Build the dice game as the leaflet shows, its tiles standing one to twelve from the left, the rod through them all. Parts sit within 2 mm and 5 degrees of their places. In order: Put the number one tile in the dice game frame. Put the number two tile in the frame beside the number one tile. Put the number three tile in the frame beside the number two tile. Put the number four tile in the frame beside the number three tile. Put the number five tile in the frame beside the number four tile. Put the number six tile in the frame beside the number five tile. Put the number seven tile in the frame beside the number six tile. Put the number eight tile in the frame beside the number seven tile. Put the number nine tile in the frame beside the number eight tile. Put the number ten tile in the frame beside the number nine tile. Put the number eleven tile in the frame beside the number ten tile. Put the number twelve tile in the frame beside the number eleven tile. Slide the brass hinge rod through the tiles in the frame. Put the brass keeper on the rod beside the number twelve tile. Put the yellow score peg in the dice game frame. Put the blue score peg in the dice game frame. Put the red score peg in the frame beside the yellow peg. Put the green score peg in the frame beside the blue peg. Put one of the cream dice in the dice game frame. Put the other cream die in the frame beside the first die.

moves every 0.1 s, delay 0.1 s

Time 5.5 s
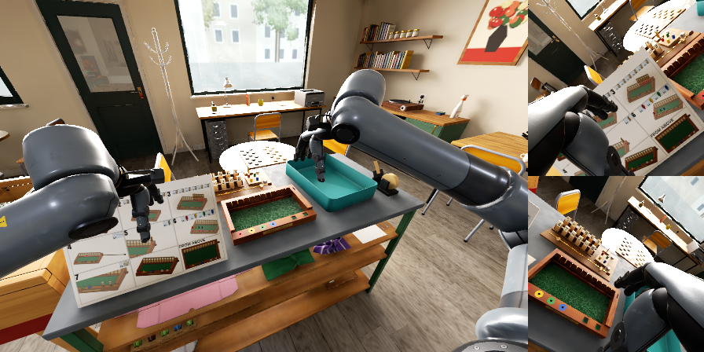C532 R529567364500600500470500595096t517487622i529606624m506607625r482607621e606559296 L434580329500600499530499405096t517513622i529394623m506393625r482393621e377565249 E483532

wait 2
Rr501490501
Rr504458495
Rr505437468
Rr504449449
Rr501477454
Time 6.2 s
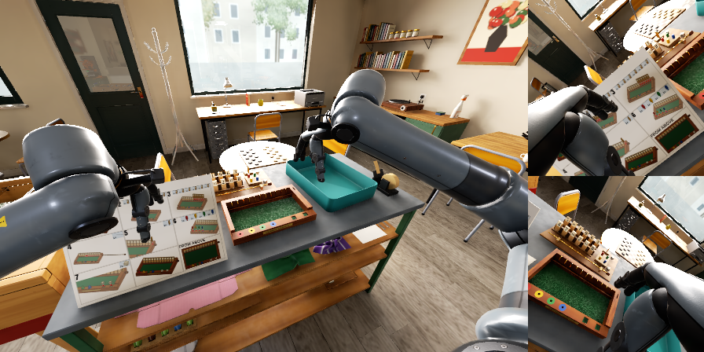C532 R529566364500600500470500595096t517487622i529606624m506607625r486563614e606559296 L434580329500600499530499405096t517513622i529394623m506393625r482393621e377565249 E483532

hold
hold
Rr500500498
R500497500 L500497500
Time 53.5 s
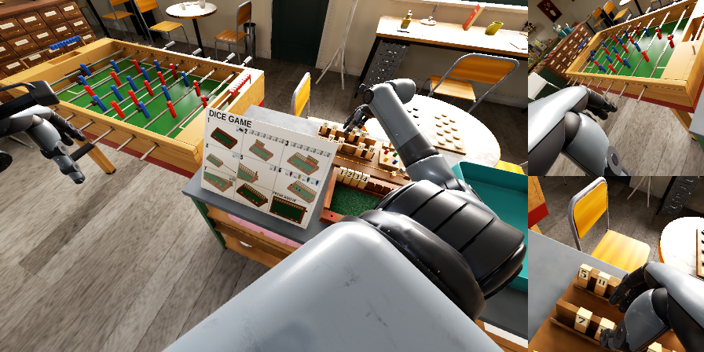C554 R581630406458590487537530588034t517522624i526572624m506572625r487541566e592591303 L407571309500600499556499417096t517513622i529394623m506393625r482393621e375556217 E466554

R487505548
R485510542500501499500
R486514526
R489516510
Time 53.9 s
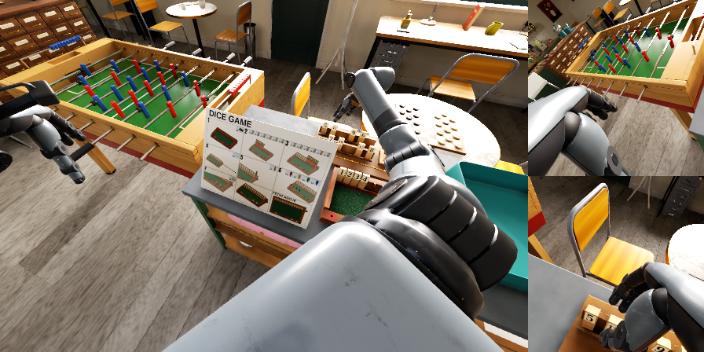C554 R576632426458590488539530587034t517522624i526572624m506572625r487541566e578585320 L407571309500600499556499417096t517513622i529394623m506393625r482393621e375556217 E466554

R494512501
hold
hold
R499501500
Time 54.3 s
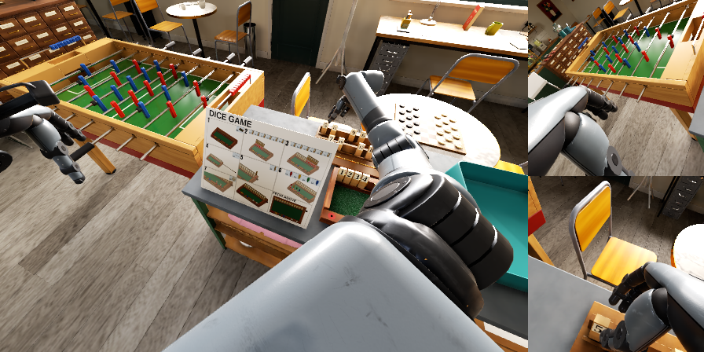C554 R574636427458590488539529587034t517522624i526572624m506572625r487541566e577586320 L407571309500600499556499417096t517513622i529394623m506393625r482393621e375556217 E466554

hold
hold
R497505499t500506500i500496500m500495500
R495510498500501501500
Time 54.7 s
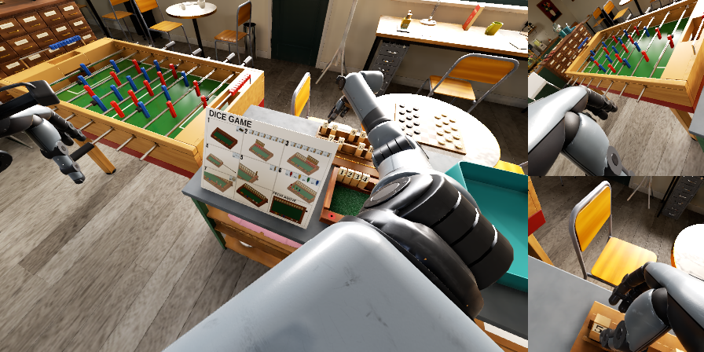C554 R574637427458590488539529587034t517522624i526572624m506572625r487541566e577587320 L407571309501600499556499417096t517513622i529394623m506393625r482393621e375556217 E466554

R494513498t500506500i500496500m500495500
R494512499t500505500i500496500m500495500
R495510499t500505500i500496500m500495500
R497506499t500505500i500496500m500495500
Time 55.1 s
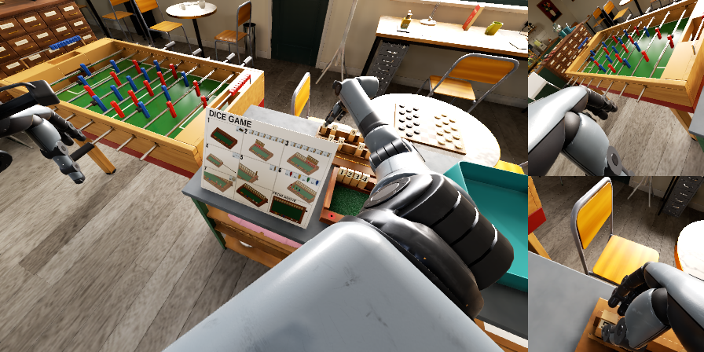C554 R571642426457590489539530587020t517529624i525567624m506565625r487541566e575589319 L407571309501600499556499417096t517513622i529394623m506393625r482393621e375556217 E466554

Rt500505500i500496500m500494500
Rt500500499i500496500m500495500
R500500500i500496500m500499499
Ri500496500m500500499
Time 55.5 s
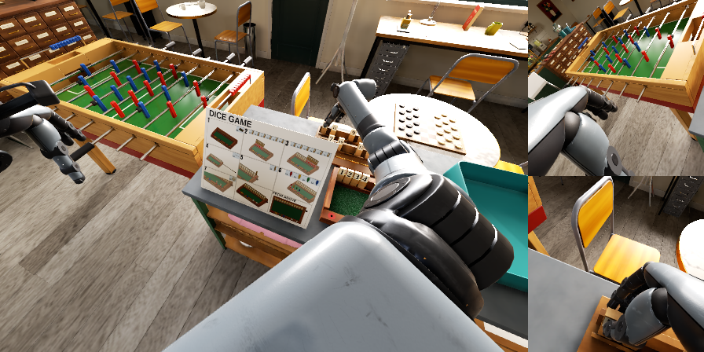C554 R570643426458590489540530587013t517532624i525562624m506560625r487541566e575589319 L407571309501600499556499417096t517513622i529394623m506393625r482393621e375556217 E466554

Rt501503499i500499500m500498499
Rt501510498i500497499m500494499r500500498
Rt502517496i500494498m500491497r500500497
Rt502518494i499493497m500491496
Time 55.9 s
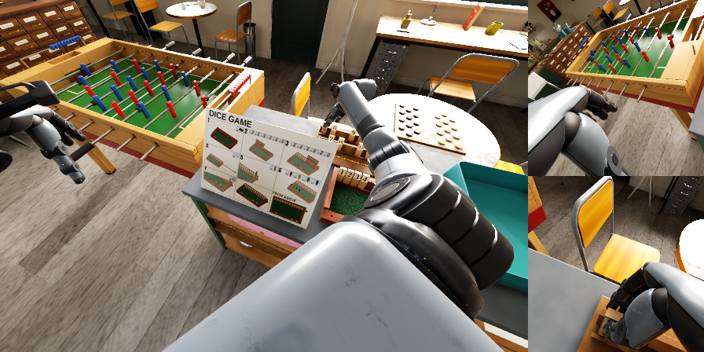C554 R570643426458590489540530587010t517533623i525560624m506559625r487541565e575589319 L407571309501600499556499417096t517513622i529394623m506393625r482393621e375556217 E466554

R500498500t502518494i499492497m500490495r500500497
R501490503r500500497
R503479507
R505465509r500500497
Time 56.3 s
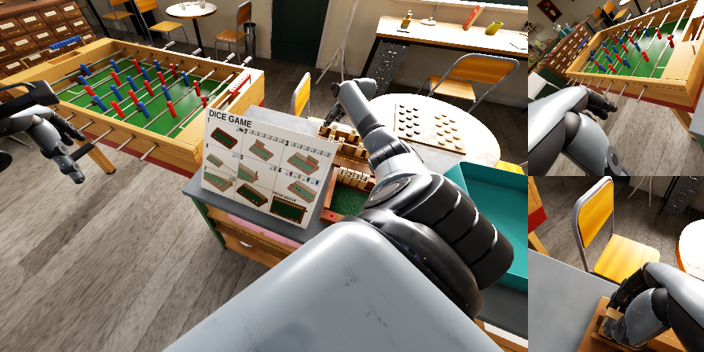C554 R571640427458590489540530587009t517534623i525559624m506559625r487541561e575587321 L407571309500600499556499417096t517513622i529394623m506393625r482393621e375556217 E466554

R508458506
R513463488501500501500
R516475468501500502500r500501498
R518487454501501503500e541512456
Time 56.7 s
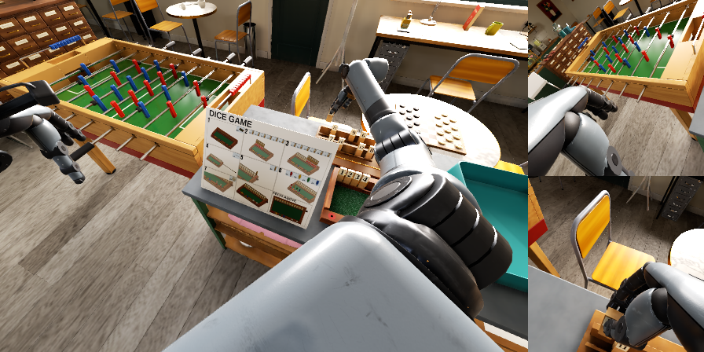C554 R574626427457590490540529587009t517534623i525559624m506558624r487541559e580584319 L407571309501600499556499417096t517513622i529394623m506393625r482393621e376556216 E466554

R519494449501501503500
R518498448501500503500r500501499
R516499448500500503500
R517499448500501503500
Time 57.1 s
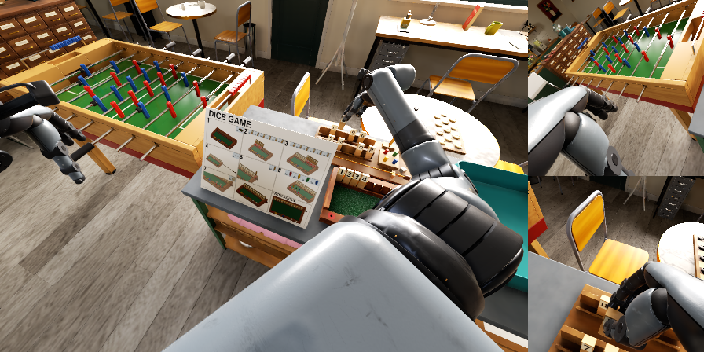C554 R581622407454588492539528587009t517534623i525559624m506558624r487542557e594590299 L407571309500600499556499417096t517513622i529394623m506393625r482393621e375556217 E466554

R518499447500501503500
R518499447500500503500
R517499447500500503500
R517499447500500503500
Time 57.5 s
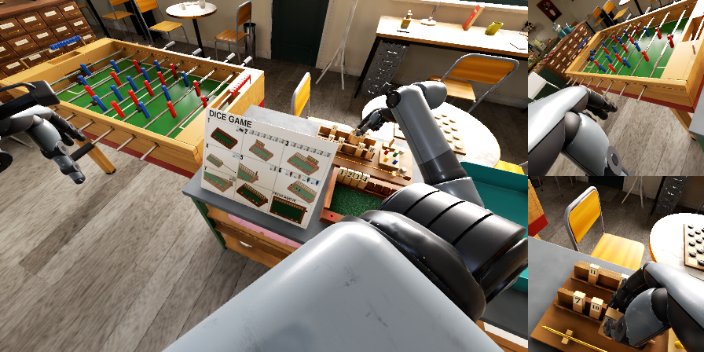C554 R589621381450587494539529587009t517534623i525559624m506558624r486543557e600597271 L407571309501600499556499417096t517513622i529394623m506393625r482393621e375556217 E466554

R517499448501501503500
R517499448501501503500
R516501449500500503500
R513510456500500503500
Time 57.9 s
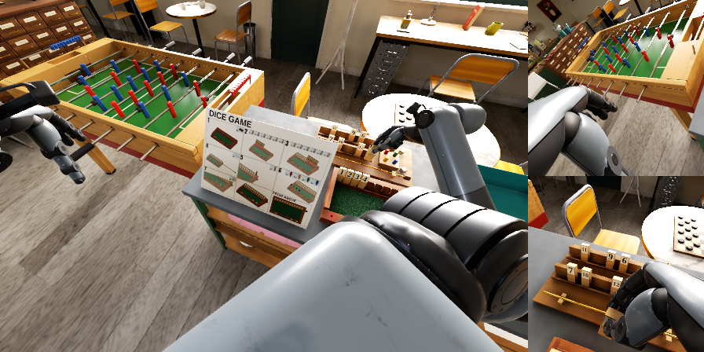C554 R596621359447585497540528587009t517534623i525559624m506558624r486543557e598599250 L407571309501600499556499417096t517513622i529394623m506393625r482393621e375556217 E466554

R509519465
R504522482500500501500
R500520496
R499512501
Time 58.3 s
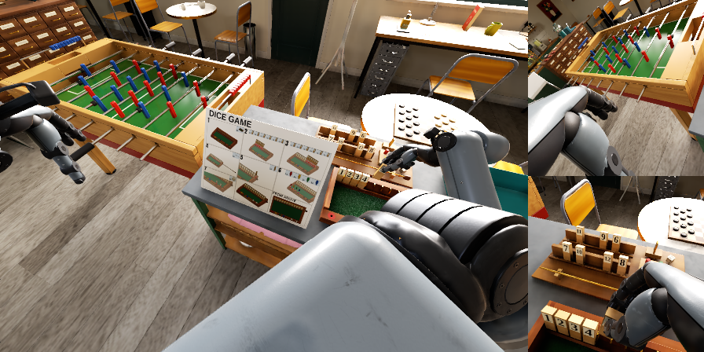C554 R599628348445583497539529588009t517534623i525559624m506558624r486543557e593601241 L407571309501600499556499417096t517513622i529394623m506393625r482393621e375556217 E466554

hold
Rt501517494m500489495
hold
R500500500
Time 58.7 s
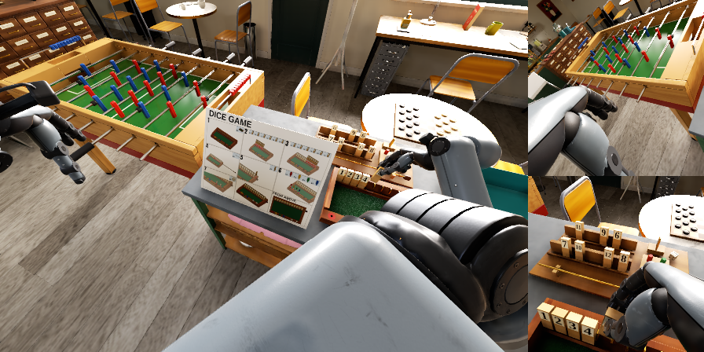C554 R599630348445583497539529587009t517534623i525559624m506558624r486543557e593601241 L407571309500600499556499417096t517513622i529394623m506393625r482393621e375556217 E466554

hold
R499502500500500501500
R498504499501500501500
R498506498501499501500
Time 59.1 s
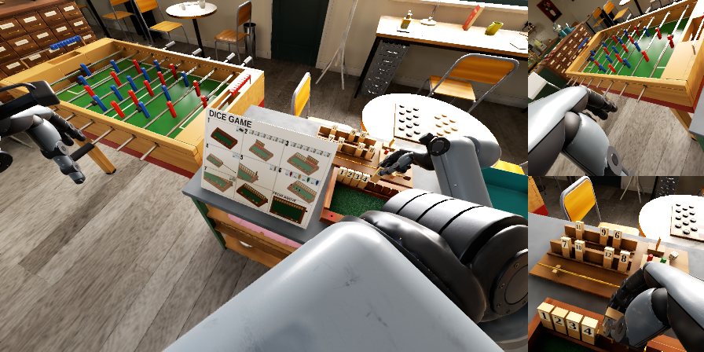C554 R599631348444583497539529588009t517534623i525559624m506558624r486543557e592601241 L407571309500600499556499417096t517513622i529394623m506393625r482393621e375556217 E466554

R499505498
R500504499
R502502499
R501500500499499497500
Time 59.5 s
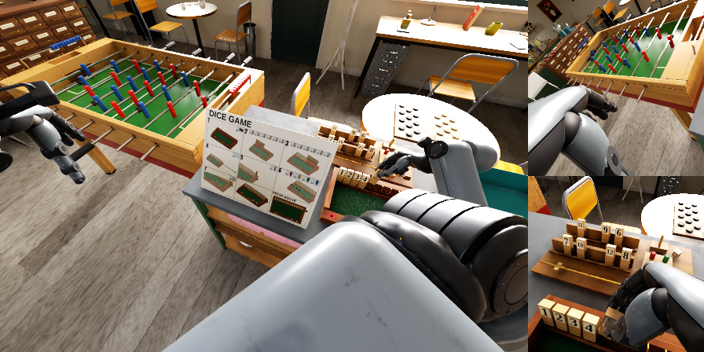C554 R598633347444583497538529588009t517534623i525559624m506558624r486543557e592602241 L407571309501600499556499417096t517513622i529394623m506393625r482393621e375556217 E466554

R497499501497497492500
R494500502496496490500
R494502501496497491500
R495504500497498494500
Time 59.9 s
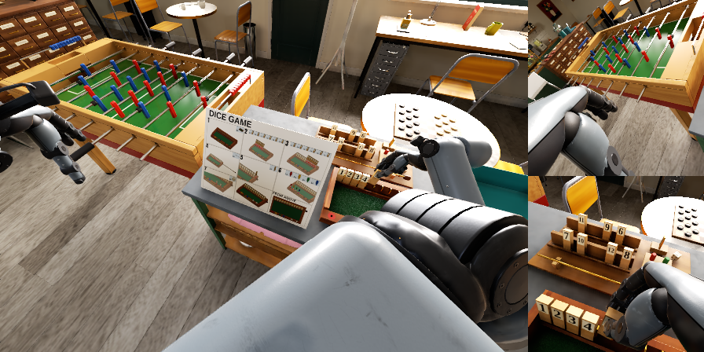C554 R597633347452587492537528588009t517534623i525559624m506558625r486543557e594600241 L407571309500600499556499417096t517513622i529394623m506393625r482393621e375556217 E466554

R497507498499499497500
R497510497500499499500
R497511496
R498511496
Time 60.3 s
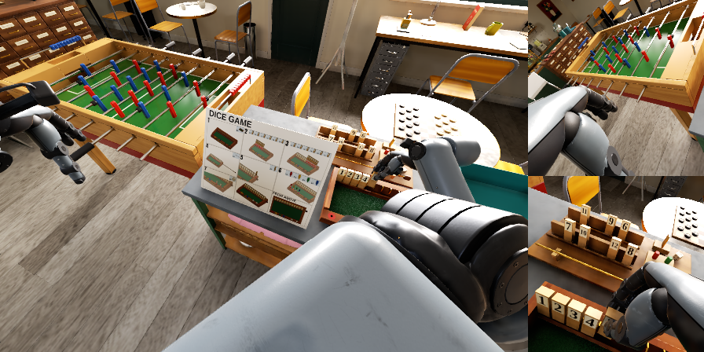C554 R596637347457590489537528589009t517534623i525559624m506558625r486543557e593600241 L407571309500600499556499417096t517513622i529394623m506393625r482393621e375556217 E466554

R499509497
R499505498
R499502499
hold
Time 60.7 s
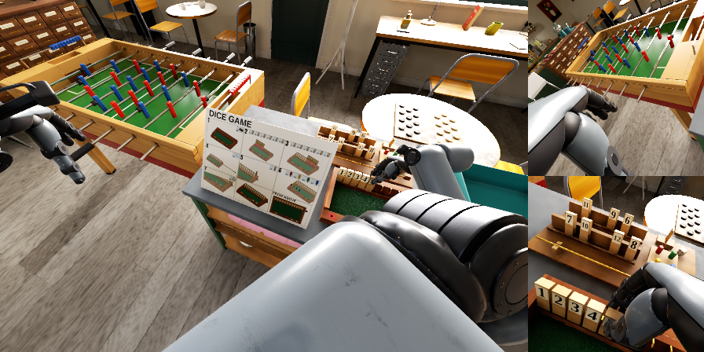C554 R595640345457590489537528589009t517534623i525559624m506558625r486543557e592601239 L407571309500600499556499417096t517513622i529394623m506393625r482393621e375556217 E466554

hold
R500499500t500512496i500495498m500491496
Rt500504499i500498500m500497499
Rt500499500i500501500m500501500
R500499500t500499500i500502500
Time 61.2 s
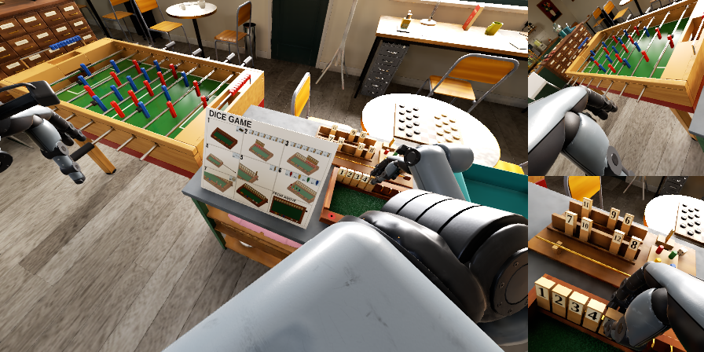C554 R595640345457590489537528589010t516533623i525560624m506559625r486543557e592601240 L407571309500600499556499417096t517513622i529394623m506393625r482393621e375556217 E466554

R501499500t500499500i500502500m500502500
R502497501t500498500i500503500m500502500
R505489503t500495500i501506500m500507500r500499501
R509482508t500491500i501510500m500511500r500499505
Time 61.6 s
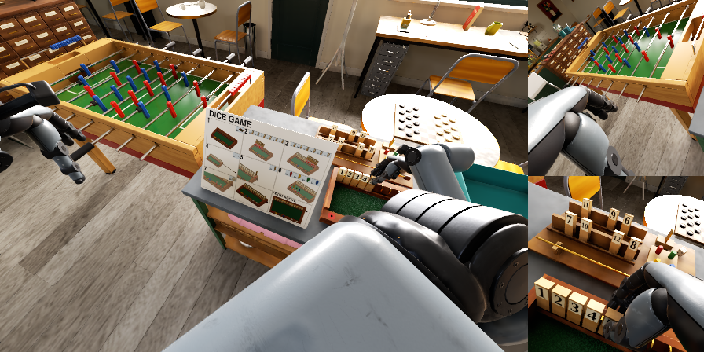C554 R596639346457590489537528589015t516530623i525563624m506562625r486543557e593600240 L407571309501600499556499417096t517513622i529394623m506393625r482393621e375556217 E466554

R512481522499499497500r500498506
R513483537498499495500r500498506
R511490547497498494500r500499505
R508497552497498493500
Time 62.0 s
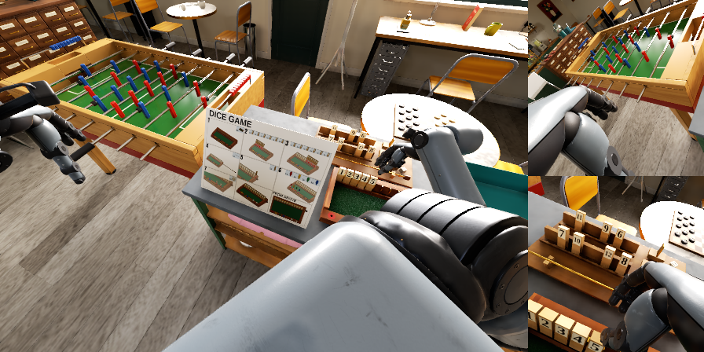C554 R601631357462591487537528589033t516522623i526572624m506572625r487540564e600597257 L407571309500600499556499417096t517513622i529394623m506393625r482393621e375556217 E466554

R507499553497498493500
R506499553497498493500r500500501
R506499553497498492500
R506500553498498492500
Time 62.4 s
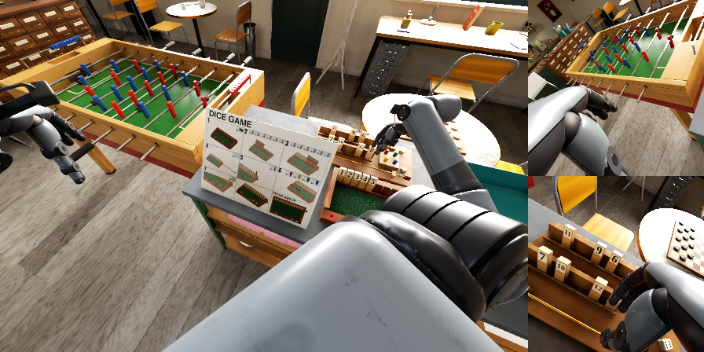C554 R605630380471594480537530588033t516522623i526572624m506572625r487540566e602591282 L407571309500600499556499417096t517513622i529394623m506393625r482393621e375556217 E466554

R506500553498498492500
R506501552498498492500
R506505549498498493500
R505509543498498493500
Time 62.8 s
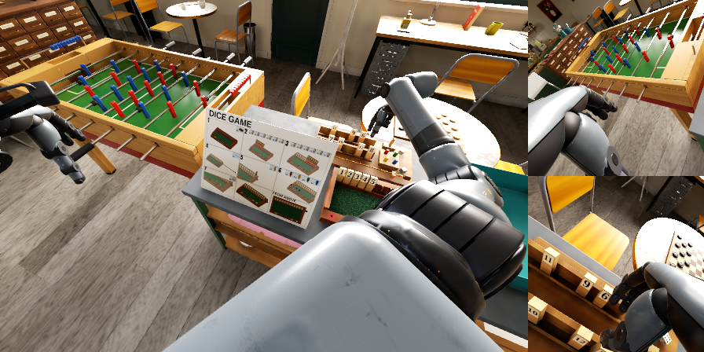C554 R608631403482595475537530588034t516522623i526572624m506572625r487540567e594583307 L407571309500600499556499417096t517513622i529394623m506393625r482393621e375556217 E466554

R502514526
R499517509501499497500
R499513500
hold
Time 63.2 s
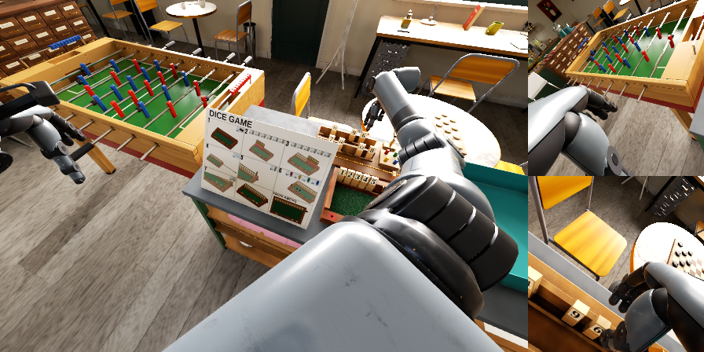C554 R609636412488596473537529588034t516522623i526572624m506572625r487540567e587581315 L407571309501600499556499417096t517513622i529394623m506393625r482393621e376556216 E466554

hold
hold
hold
hold
